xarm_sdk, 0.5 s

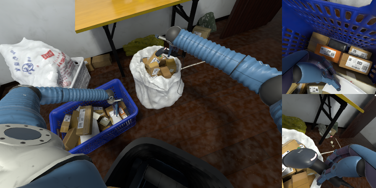R 873 238 585, 3 20 -98, 98 -18 -1, 30, tips 15 22 145, 22 67 143, 6 67 142, -10 67 138. L 414 547 180, -59 -34 -73, -58 -44 68, 20, tips 14 -24 145, 23 -59 142, 6 -58 140, -10 -59 138. Camera 178 43 1162, 44 34 -83, 45 -88 -12
right.set_servo_cartesian([872.9, 237.8, 585.1, -179.6, -11.6, 79.4])
right.set_gripper_position(216)
right.move_thumb(15.0, 22.3, 145.0)
right.move_index(21.8, 67.0, 142.5)
right.move_middle(6.2, 66.7, 142.5)
right.move_ring(-10.3, 66.7, 138.4)
left.set_servo_cartesian([413.6, 546.6, 180.5, 137.0, 3.6, -56.2])
left.set_gripper_position(144)
left.move_thumb(14.4, -23.7, 144.6)
left.move_index(22.9, -59.1, 141.9)
left.move_middle(5.6, -57.6, 140.0)
left.move_ring(-10.4, -59.3, 137.6)

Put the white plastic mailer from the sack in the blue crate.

right.set_servo_cartesian([871.9, 248.7, 538.9, -179.6, -11.7, 79.4])
right.set_gripper_position(106)
right.move_thumb(16.0, 51.4, 142.1)
right.move_index(19.9, 45.0, 134.5)
right.move_middle(6.0, 57.2, 138.8)
right.move_ring(-9.8, 59.1, 136.4)
left.set_servo_cartesian([423.7, 556.7, 205.3, 136.6, 3.5, -56.3])
left.set_gripper_position(314)
left.move_thumb(14.3, -15.5, 144.6)
left.move_index(22.8, -69.0, 142.5)
left.move_middle(6.7, -82.3, 145.1)
left.move_ring(-10.4, -67.9, 137.6)
